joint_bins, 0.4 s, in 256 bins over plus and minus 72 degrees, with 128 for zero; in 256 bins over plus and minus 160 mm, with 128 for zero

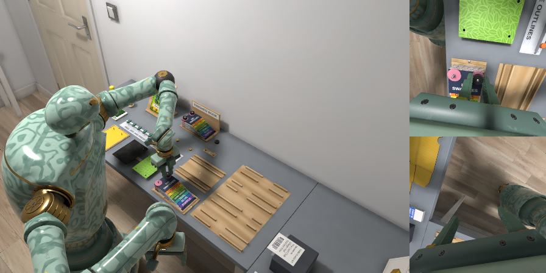R joints 126 65 -100 118 -117 116 -77, 454 -304 158, 0 -1 -100, -100 -1 0, 88. L joints 114 38 -103 129 120 -95 74, 399 126 62, 0 0 -100, 71 70 0, 22. Torso joints 210. Base. Camera 580 -791 1096, -2 74 -67, 100 3 0

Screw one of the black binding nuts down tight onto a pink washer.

128 128 128 128 128 128 128 203 118 129 138 128 130 117 55 31 128 128 128 128
